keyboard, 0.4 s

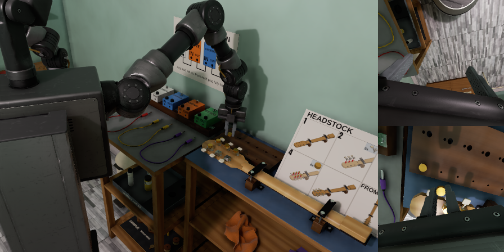R 199 723 1113, 0 100 0, 96 0 -27, 18. L -477 618 1103, 0 100 0, -94 0 -33, 110. Base. Camera 829, 2 53 85, 100 -3 0

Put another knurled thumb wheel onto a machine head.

R> a18 r17 s34 q46 x17
